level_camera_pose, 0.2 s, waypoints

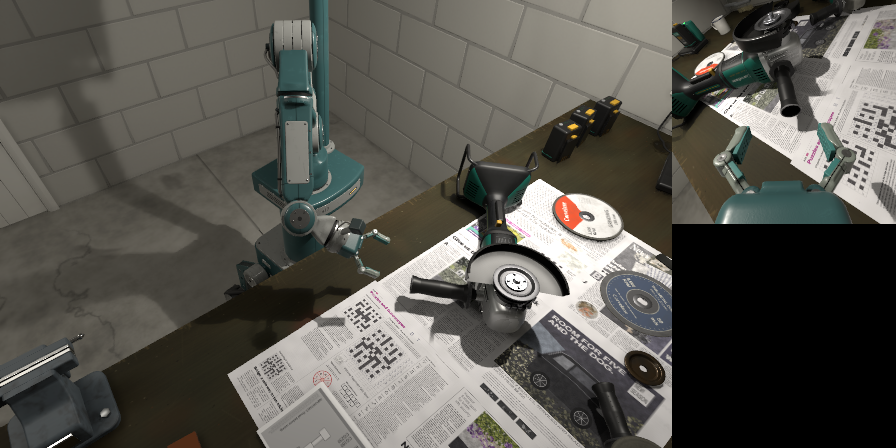R 105 695 555, 89 41 -20, -32 26 -91, 70. Base. Camera 816, 0 73 69, 100 -1 0
R526674389589541480468526409070 B500500500

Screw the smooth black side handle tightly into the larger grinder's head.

done
